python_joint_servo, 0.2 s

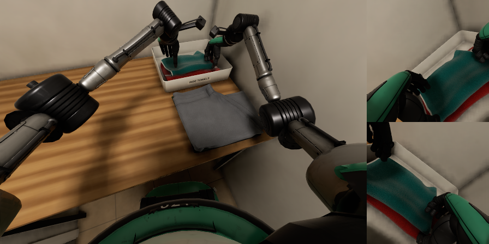R joints 62 18 -18 64 35 -75 -5, 706 -219 66, -2 8 -100, 97 25 0, 49, tips 15 15 124, 21 79 125, 4 79 125, -13 80 122, -28 81 109. L joints 80 4 -61 63 28 -76 55, 685 -38 103, 7 -6 -100, -100 -6 -7, 57, tips 15 -11 125, 21 -83 125, 4 -83 126, -13 -83 122, -28 -86 110. Torso joints 202. Base. Head -7 49. Camera 151 -9 433, 51 -8 -86, -12 -99 2
right.servo_j([1.079, 0.315, -0.307, 1.123, 0.608, -1.307, -0.088])
right.gripper.move(0.049)
right.move_thumb(0.015, 0.015, 0.124)
right.move_index(0.021, 0.079, 0.125)
right.move_middle(0.004, 0.079, 0.125)
right.move_ring(-0.013, 0.080, 0.122)
right.move_little(-0.028, 0.081, 0.109)
left.servo_j([1.399, 0.068, -1.069, 1.101, 0.493, -1.325, 0.967])
left.gripper.move(0.057)
left.move_thumb(0.015, -0.011, 0.125)
left.move_index(0.021, -0.083, 0.125)
left.move_middle(0.004, -0.083, 0.126)
left.move_ring(-0.013, -0.083, 0.122)
left.move_little(-0.028, -0.086, 0.110)
torso.move(0.202)
base.move(0.000, 0.000, 0.000)
head.move(-0.119, 0.851)

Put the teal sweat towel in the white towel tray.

right.servo_j([1.087, 0.315, -0.307, 1.127, 0.606, -1.310, -0.086])
right.gripper.move(0.053)
right.move_thumb(0.015, 0.013, 0.124)
right.move_index(0.021, 0.081, 0.125)
right.move_middle(0.004, 0.081, 0.125)
right.move_ring(-0.013, 0.082, 0.122)
right.move_little(-0.027, 0.083, 0.109)
left.move_index(0.021, -0.082, 0.125)
left.move_middle(0.004, -0.082, 0.126)
left.move_little(-0.028, -0.085, 0.110)
